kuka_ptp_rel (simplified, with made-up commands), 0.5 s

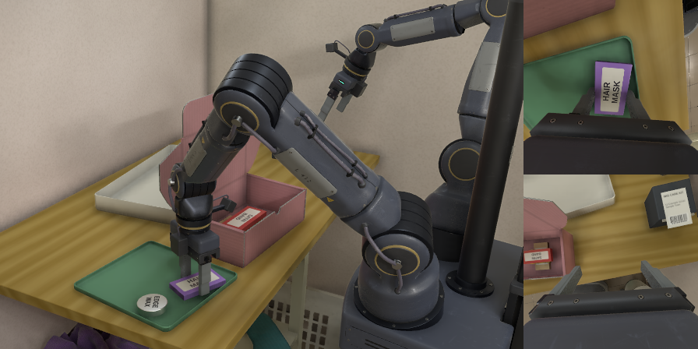R joints -11 0 -18 106 -19 48 -4, 450 -320 1081, 41 1 -91, 4 -100 0, 110. L joints 22 36 20 107 -45 46 -80, 442 258 856, 0 0 -100, -95 31 0, 57. Torso joints 512. Base. Camera -207 1039 1504, 50 -78 -38, -83 -55 4

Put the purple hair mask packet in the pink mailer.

L: PTP_REL {A1 -4.22, A2 -7.24, A3 4.00, A4 -3.36, A5 7.60, A6 10.68, A7 1.83}
L: GRIP(54.2)
